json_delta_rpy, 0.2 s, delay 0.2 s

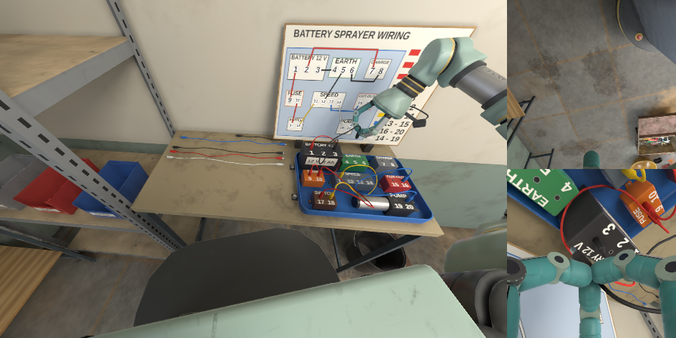R 483 -436 175, 4 41 -91, -9 91 41, 2, tips 0 -8 130, 8 3 132, -9 4 132. L 219 382 326, 0 0 -100, 0 -100 0, 142, tips 0 82 147, 71 -41 147, -71 -41 147. Base. Head -10 50. Camera 99 -14 531, 63 -11 -77, -17 -99 0

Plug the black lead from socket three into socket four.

{"right": {"position": {"x": -0.4, "y": -0.2, "z": -17.8}, "grip": 0.00}}
